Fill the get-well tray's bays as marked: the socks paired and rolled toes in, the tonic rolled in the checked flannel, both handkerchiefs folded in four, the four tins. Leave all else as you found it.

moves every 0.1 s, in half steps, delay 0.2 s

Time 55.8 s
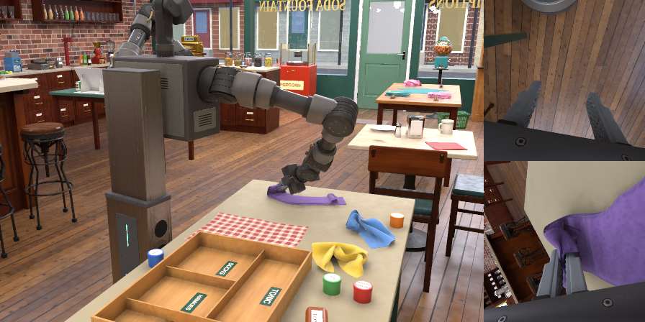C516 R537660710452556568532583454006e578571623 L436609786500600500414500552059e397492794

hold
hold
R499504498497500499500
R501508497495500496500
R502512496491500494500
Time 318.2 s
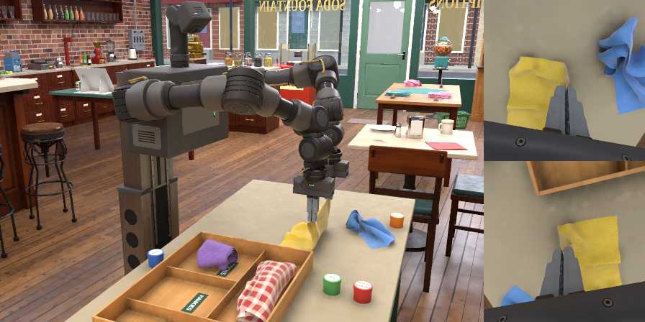C516 R551639574500600501408500539002e501542551 L572640622500600500592500461002e572541676

hold
hold
R493504501 L495504507
R487506505e498496497 L487506510
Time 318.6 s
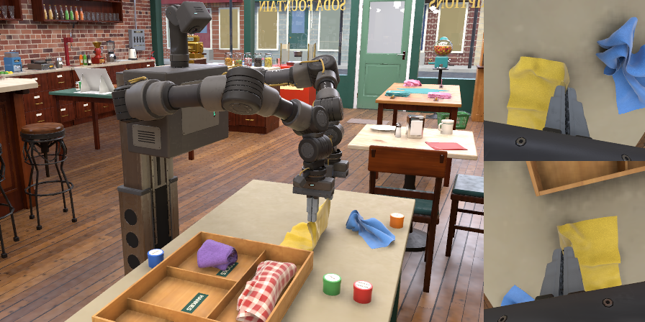C516 R551639574500600501408500539002e501542551 L572640622500600500592500461002e572541676

R477512510e496496495 L478512514
R473514514e494504489 L474514518
R468518515e495506491 L471518518
R469518512e494508489 L470518516e502504503
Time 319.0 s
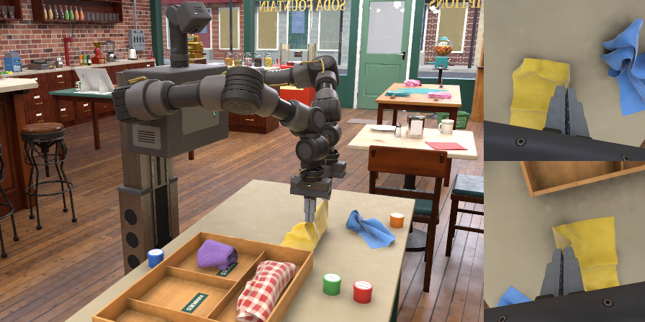C516 R548641575500600500408500539002e500542550 L569641624500600500592500461002e573542678

R469520512 L470520516
R469522512 L473520514
R470524511 L473524514
R472526509 L473526514
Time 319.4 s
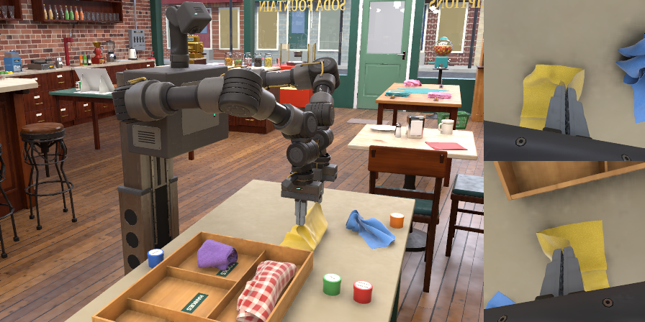C516 R543644578500600500408500539002e499543548 L563645627500600500592500461002e573543678

R473528508 L473528514
R473528508 L474528513
R473528508 L476528511
R475530507 L476528511
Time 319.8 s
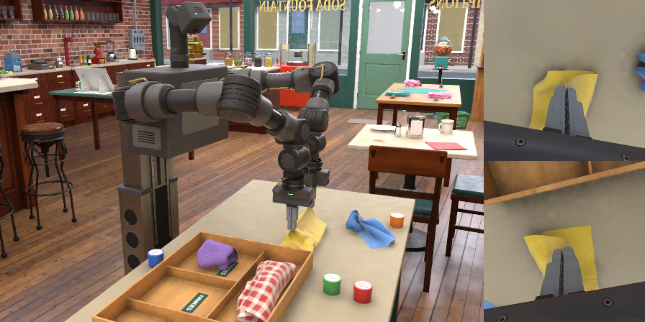C516 R537650581500600500408500539002e498547546 L557650629500600500592500461002e574547678

R478532507 L477530510
R479532506 L480532510
R482536506 L483536508
R487538505 L489538506
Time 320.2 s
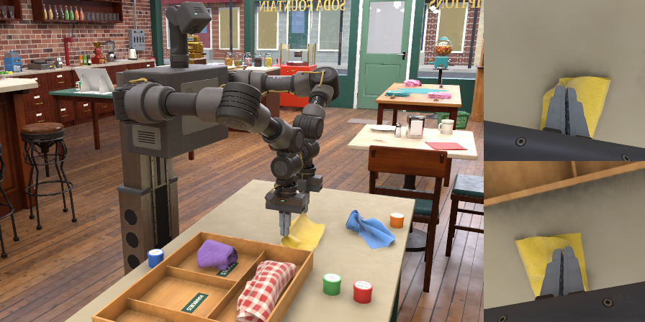C516 R531656583500600500408500539002e498553545 L552657632500600500592500461002e574554677

R496538501 L497538502e497526492
R503534498 L503534498e497520492
R509526495 L509526495
R509518495 L509518495
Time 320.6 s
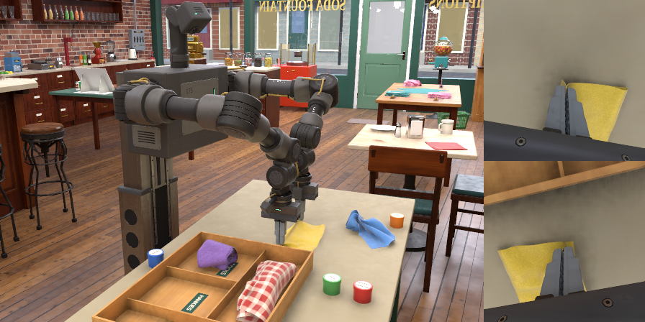C516 R529663584500600500408500539002e499557546 L550663632500600500592500461002e573558676

R508508497 L508508497
hold
L501500502
hold
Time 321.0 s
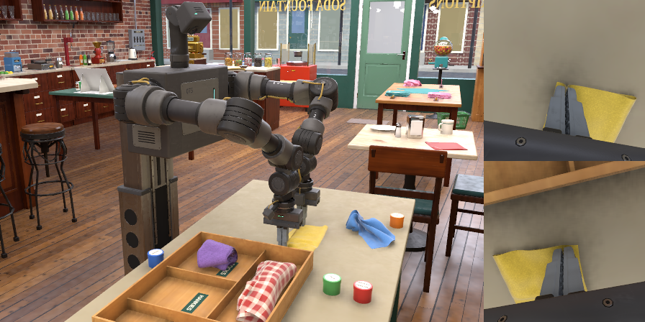C516 R531667583500600500408500539002e499560547 L551667631500600500592500461002e573561675

hold
R498502501500500500507 L500502500500500500510
R497502500500500500514 L500504500500500500515
R496502501
R497500502500500500509 L500502500500500500515
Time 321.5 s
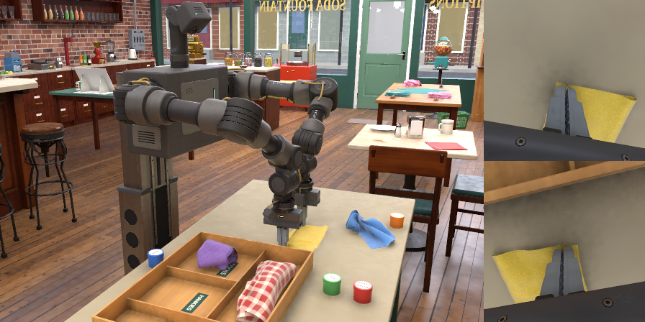C516 R531667583500600500408500539014e499561547 L551668631500600500592500461010e573561675

R497500502
R498500501500500500507 L500502500500500500509
R498500501
hold
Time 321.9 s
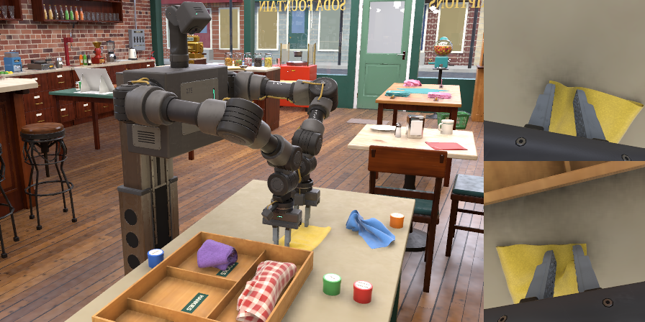C516 R530667584500600500408500539030e499561546 L551668632500600500592500461034e573561675

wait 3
R500498500500500500503e502492503 L500500500
R499484498500500500503 L500486500
R499466498500500500505 L501468502
R500450500500496500500 L502446503
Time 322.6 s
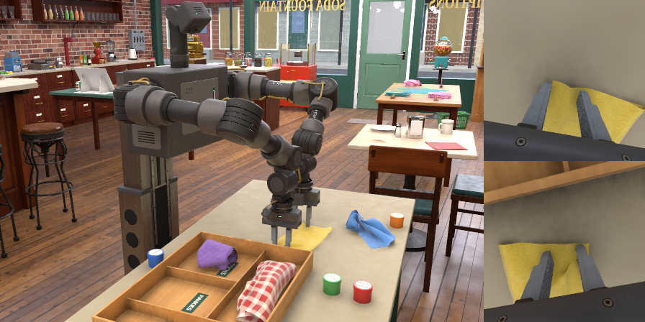C516 R530667584500600500408500539030e499559547 L551667632500600500592500461034e573560675

R501442502500492500504 L505436506
R507448505500480500500 L511440514500504500500
R509460508500470500500 L516452520501506502500
R513472510500462500500 L520464522501506502500e505462526
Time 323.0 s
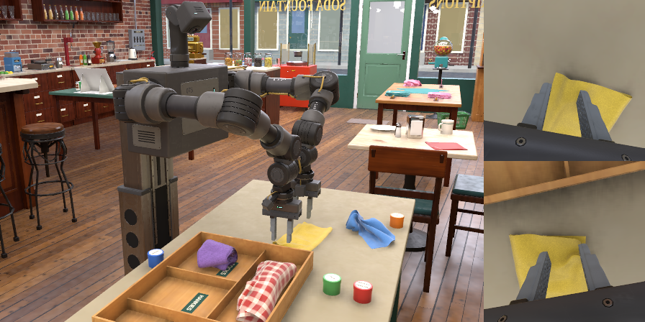C516 R530657584500600500406500535037e498551545 L552657633500600500592500461034e575552679

R511480511498462501500 L520472522500508500500
R513484510500462500500e510472523 L519476521500508500500
R511486511500464500503e509474521 L519480521500508500500
R513486510500464500500e507484515 L519482521502506499500
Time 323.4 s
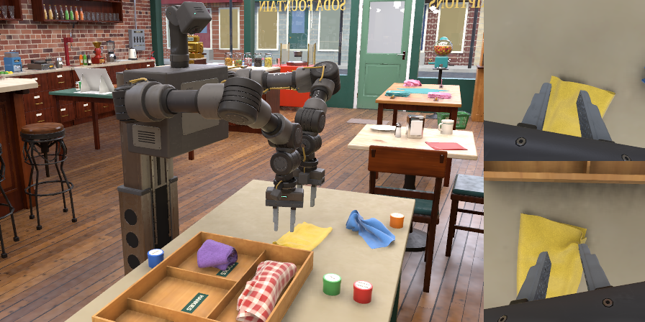C516 R532652586500600500401500513037e499547548 L556650636500600500590500457034e575546683

R511490511500464500500e507488515 L520482522502508499500
R514492512500462500500 L520480522500508500500
R513494513500462500500 L520482522501508502500
R515494516500462500500 L520480522500508500500
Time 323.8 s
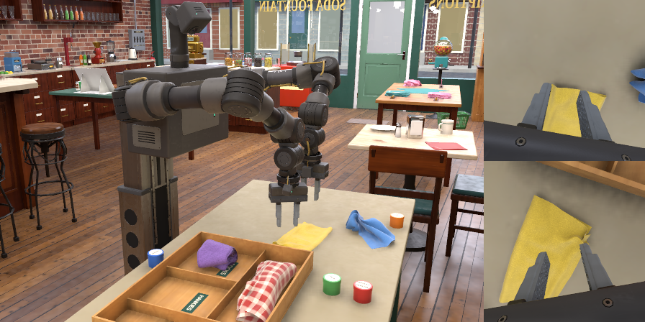C516 R535649588500600500401500483040e502542553 L560645641500600500587500451034e577542690

R517496515500464500500 L522480521500508500500
R518496516500464500500 L520480522500508500500
R516496518500462500500 L522480521500508500497
R518496519500462500500 L520482520500510500497
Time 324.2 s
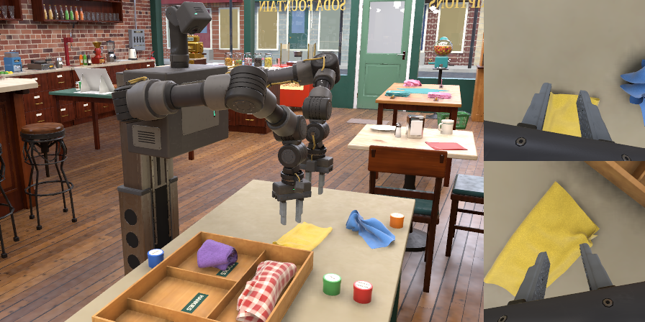C516 R538648591499600500409499458040e504541557 L565641646500600500584500446034e577538696

R516498520500462500500 L520482520500510500500
R518498519500464500500 L520484520500508500500
R519498521502462499500 L520484520500508500500
R520498522502464499500e508508517 L519486518500510500500
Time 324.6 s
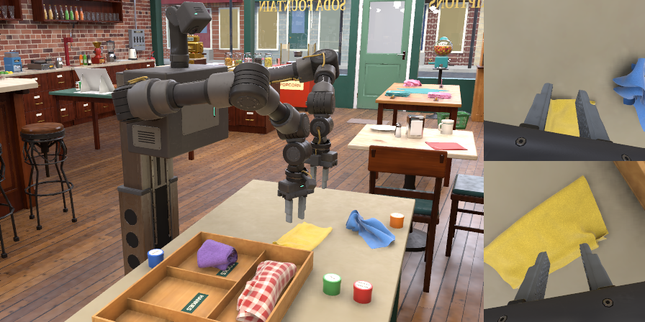C516 R542647594499600500422499438040e505540561 L568638650500600500581500441031e577536701

R518500524500464500500e509514518 L519488518500510500500
R518500524500464500500e510514523 L519488518500508500500
R519498521499464498500e509510521 L519490518500508500500
R515498519500470500500e507512515 L515494516500508500500
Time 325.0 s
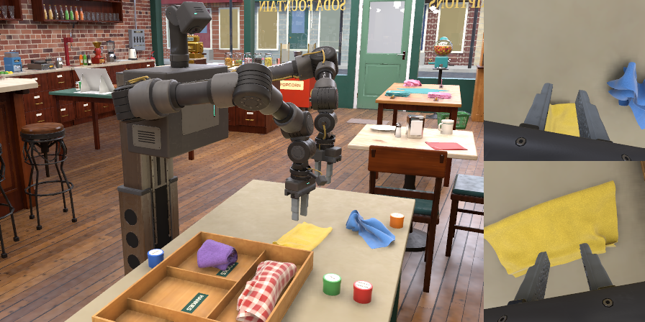C516 R546647599500600500441500419040e507541566 L573635653500600500577500436031e577534706

R511500514500480500500e505512509 L510496510
R505502506500490500500 L505498503502502499500
hold
hold
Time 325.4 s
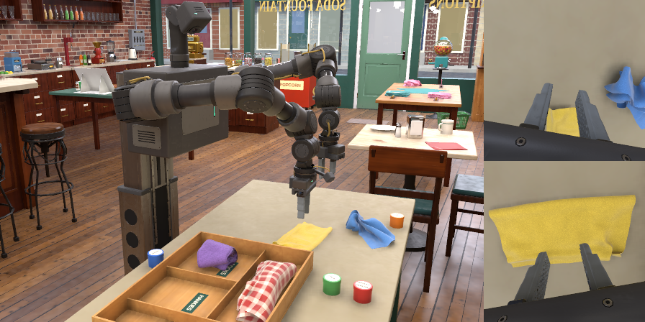C516 R549647603500600500460500408040e509544570 L576634657499600500574500432031e577533709

hold
hold
R498510501500506500500
R496522501500512500503
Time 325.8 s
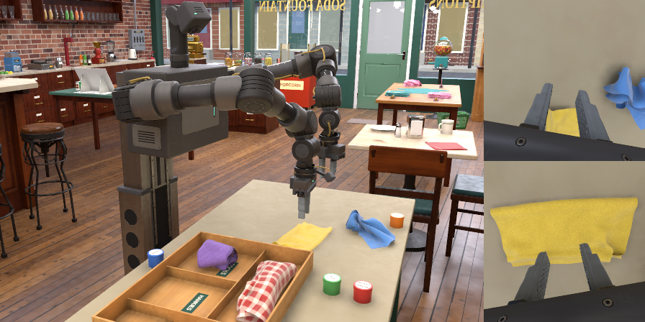C516 R549647603500600500461500408040e509544570 L576634657500600500573500432031e577533709

R491536502500516500500
R491544502500516500504
R491550502500514500500
R494550502500510500500
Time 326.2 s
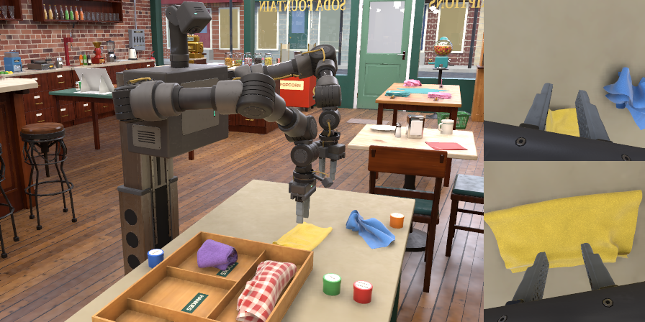C516 R548654603500600500452500412044e510550570 L576634657500600500573500432031e577533709

R496552501500506500500
R500548500
R500540500e500540503
R500526500e498534497
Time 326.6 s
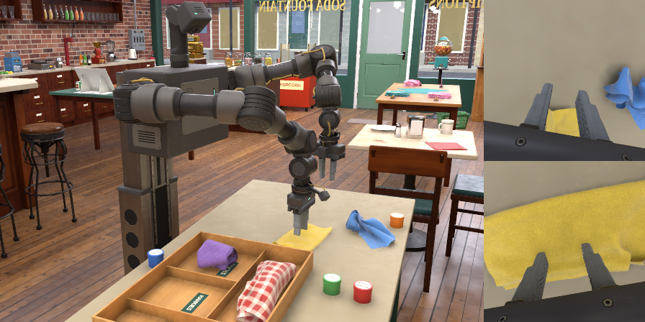C516 R547663604499600500448499415044e510556570 L576634657500600500573500432031e577533709

hold
R499504498
hold
hold
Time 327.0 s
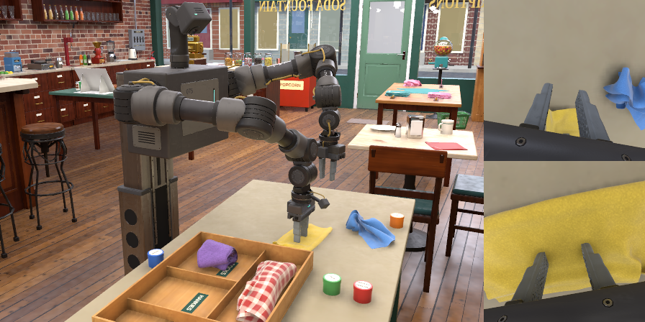C516 R547668604500600500448500415044e510563570 L576633657500600500573500432031e577533709

hold
R500500500
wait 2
R500502500
R500504500
R500506500
hold
R500504500500500500490
hold
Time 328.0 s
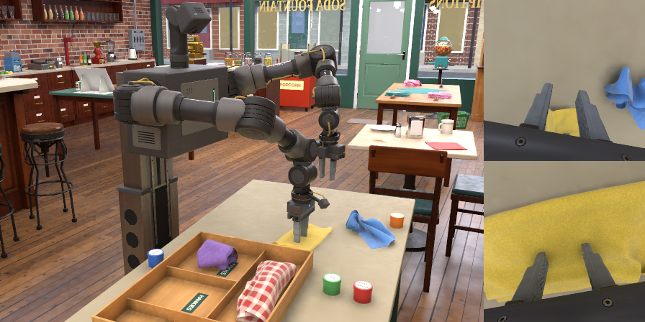C516 R547668604500600500448500415044e510563570 L576633657500600500573500432031e577533709

hold
hold
R499504498500500500490
R499504498500500500490
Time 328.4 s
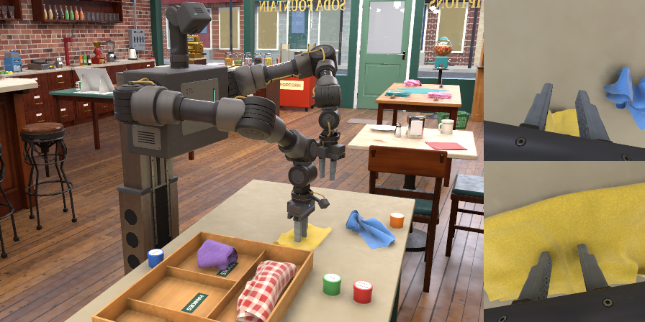C516 R547668604500600500448500415034e510563570 L576634657500600500573500432031e577533709

hold
hold
R499504498500500500490
R499504498500500500490
hold
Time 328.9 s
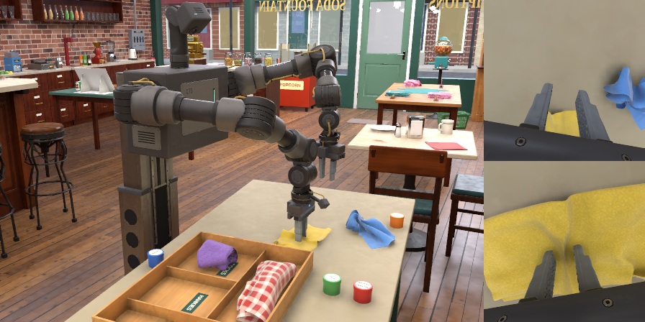C516 R547668604500600500448500415024e510563570 L576633657500600500573500432031e577533709

hold
R498504501500500500493
hold
R500504500500500500495
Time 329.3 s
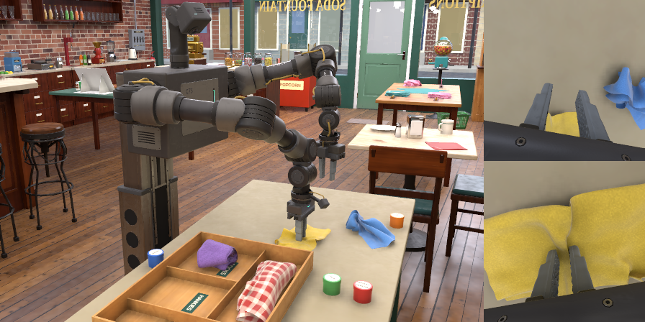C516 R547668604500600500448500415009e510563570 L576633657500600500573500432031e577533709

hold
hold
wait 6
L500500500
hold
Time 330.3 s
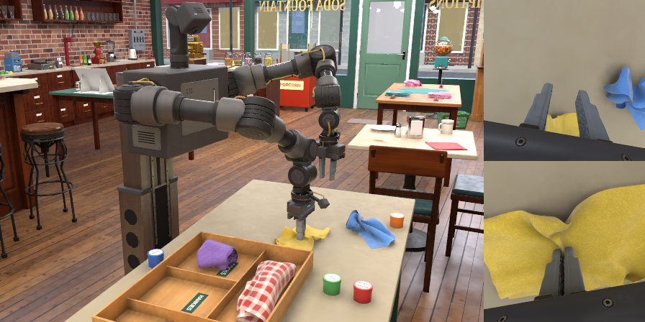C516 R547668604500600500448500415003e510563570 L576633657500600500573500432031e577533709

hold
R498490501
R498476501
R500458500
R500448500
R499444498
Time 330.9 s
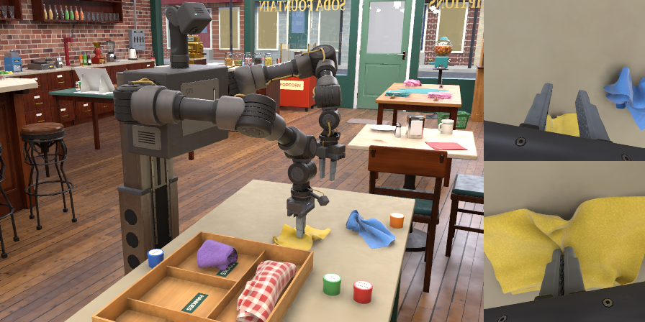C516 R547665604500600500448500415003e510561569 L576634657500600500573500432031e577533709

R499442498
R500442500
R500442500
R497442500498500501500
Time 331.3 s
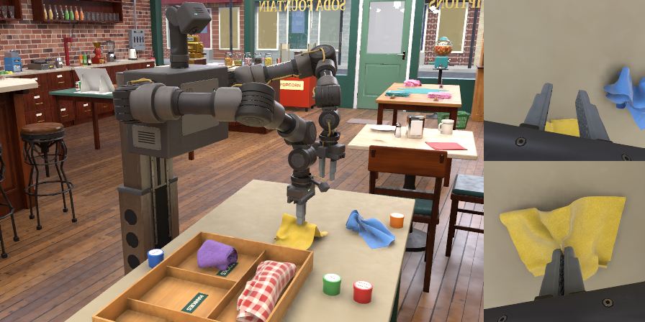C516 R547653604501600500448500415003e509553567 L576633657500600500573500432031e577533709

R499444498498502501500
R495444497500506500500
R491444492500508500500e488456484
R486446485500512500500e485456481
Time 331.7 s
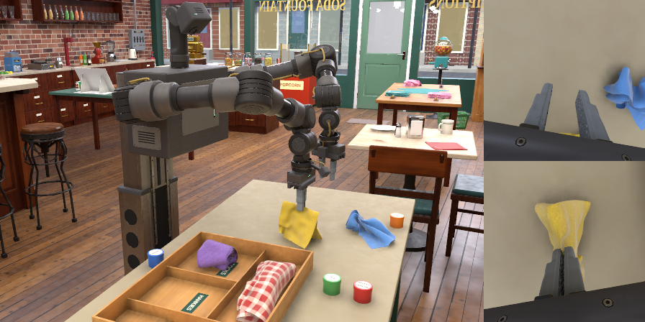C516 R547640603500600500446500416003e507543565 L576634657500600500573500432031e577533709

R483448485501514502500
R477454480501516502500
R473458475500520500500
R467466470500522500500
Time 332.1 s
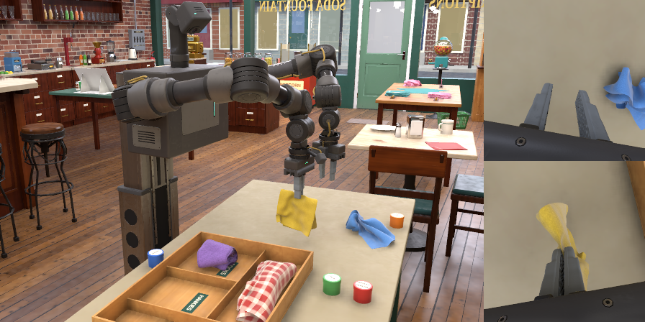C516 R544630601500600500440500420003e505536562 L576634657500600500573500432031e577533709

R463470466498522501500
R462476464500522503500
R463482466501524502500
R469488471500520500500
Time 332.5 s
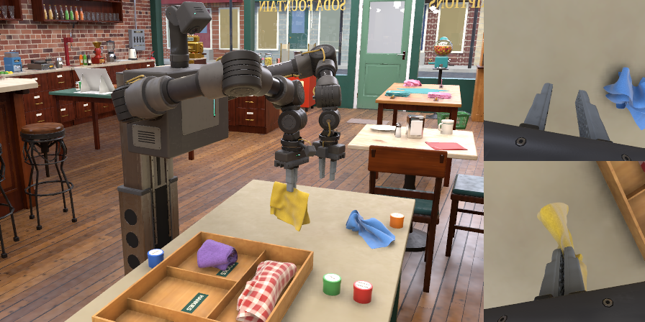C516 R537623595500600499428500430003e500531554 L576634657500600500573500432031e577533709

R477494480500514500500
R487498490
hold
hold
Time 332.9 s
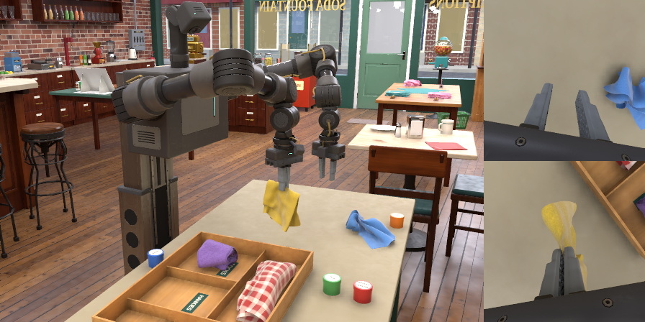C516 R531621589500600500420500440003e495530546 L576633657500600500573500432031e577533709

hold
hold
hold
hold
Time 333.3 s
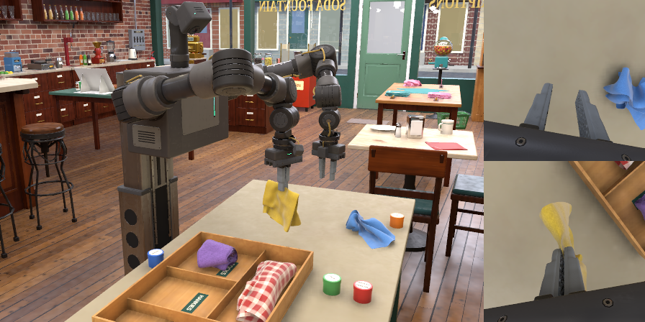C516 R531621589500600500420500440003e494530546 L576634657500600500573500432031e577533709

hold
R492498486500506500500
R484496470500512500500
R476494453500516500500
R469492441500520500500e460490455
R465492436500524500500
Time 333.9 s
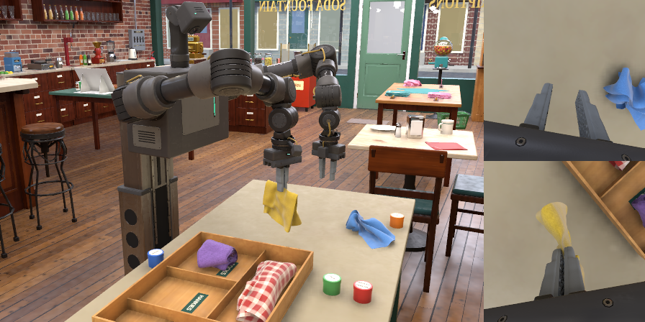C516 R529621586500600500418500443003e492530543 L576634657500600500573500432031e577533709

R465494436500524500500
R468496436498522501500e452482459
R467496435498522501500e450472465
R468494436500524500500
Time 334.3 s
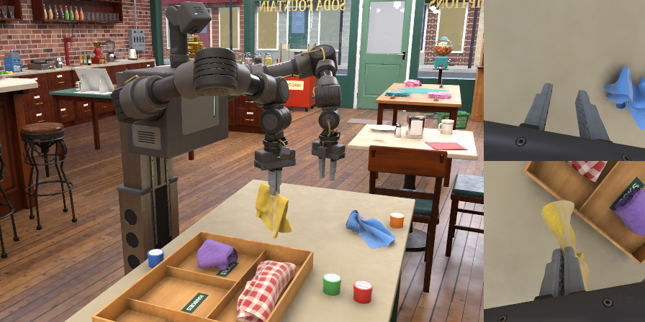C516 R523619574500600500410500456003e483529533 L576634657500600500573500432031e577533709

R466496437500524500500
R467498435500522500500
R467498435500522500500
R467498435500522500500
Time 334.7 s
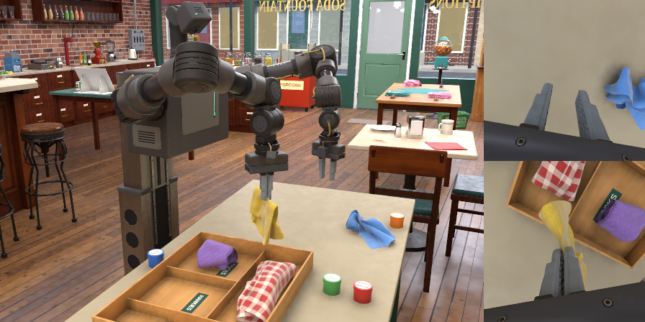C516 R516619561500600500404500472003e472525525 L576634657500600500573500432031e577533709

R468500436498522501500
R469500435498524501500e447500471
R469500435500524500500e446500473
R469502435500524500500
